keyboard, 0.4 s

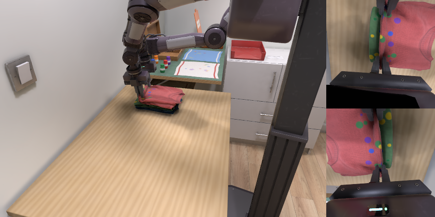R -90 514 1136, 10 99 -2, -97 10 21, 6. L -118 514 1012, 13 98 13, 97 -10 -22, 7. Base. Camera 595, -1 51 86, 100 1 0

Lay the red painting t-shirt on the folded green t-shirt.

R> a11 f9 w2 l2 x1 L> a11 f11 w3 k1 l2 x2
